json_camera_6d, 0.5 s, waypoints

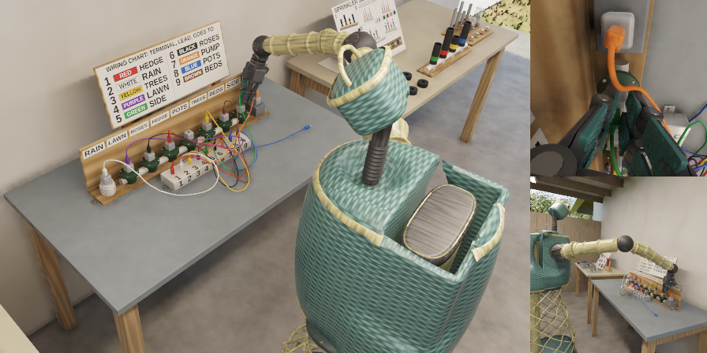R -80 -332 2272, -31 82 49, 53 58 -62, 12. Base. Camera 1355, 5 -76 -65
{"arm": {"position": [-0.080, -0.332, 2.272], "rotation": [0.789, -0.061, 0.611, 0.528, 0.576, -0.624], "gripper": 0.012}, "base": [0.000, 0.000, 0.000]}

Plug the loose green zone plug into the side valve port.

{"arm": {"position": [-0.080, -0.333, 2.271], "rotation": [0.791, -0.063, 0.608, 0.528, 0.573, -0.627], "gripper": 0.022}, "base": [0.000, 0.000, 0.000]}
